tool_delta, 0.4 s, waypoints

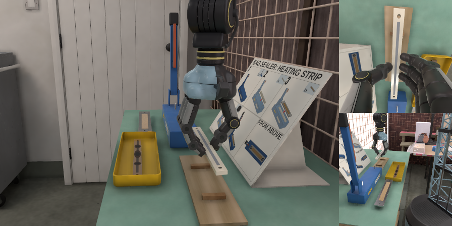R 90 232 600, 1 100 -1, -100 1 -10, 15, tips 0 -19 175, 30 19 178, 0 19 178, -30 19 177. Camera 1094, 0 27 96, 100 -2 0

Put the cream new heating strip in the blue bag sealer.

R334508487499500500485t500530484i500483493m500482493r500483493
